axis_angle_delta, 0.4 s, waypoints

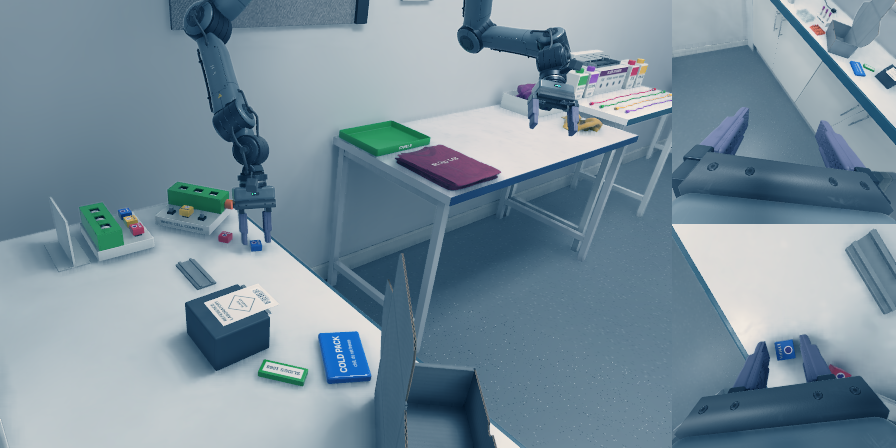R 380 -396 957, 38 2 -92, 5 -100 0, 44. L 347 367 1219, 73 -28 -63, -28 -95 10, 94. Base. Camera 1454 -532 1613, -83 26 -49, 25 96 8

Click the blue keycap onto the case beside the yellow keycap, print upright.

right position: 0.0 0.0 -1.0; rotation: -0.45 -0.89 -0.06 0.1
left position: 0.0 0.0 0.0
base: 0.0 0.0 0.0
